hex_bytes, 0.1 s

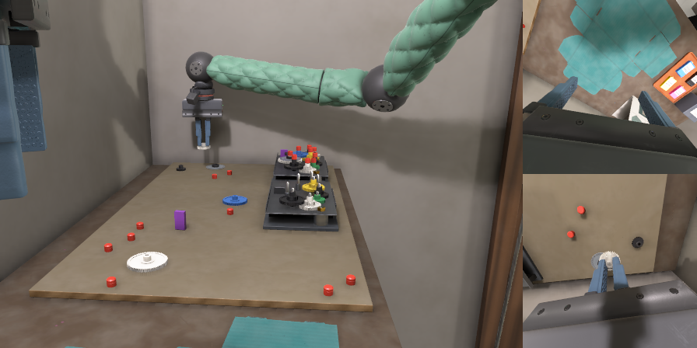R -167 255 1306, -1 100 1, -100 -1 -3, 12. L -149 59 274, 0 100 0, 34 0 -94, 110. Base. Camera 1153, 0 26 97, 100 0 0

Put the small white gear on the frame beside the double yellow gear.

8CA75D7E07F8802723FFF800800800800800800000800800800
